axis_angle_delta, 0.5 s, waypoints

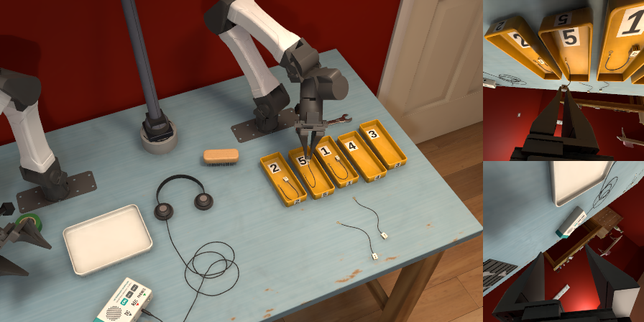R 316 -369 115, 61 55 -57, -23 81 53, 75. L 261 321 78, 63 -29 -72, 42 91 1, 9. Camera 1048 -201 1189, -58 25 -77, 39 92 0

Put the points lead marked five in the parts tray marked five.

right position: 0.0 0.0 0.0
left position: 0.5 1.6 -5.1; rotation: 0.42 0.91 -0.07 1.7; gripper: 2.4
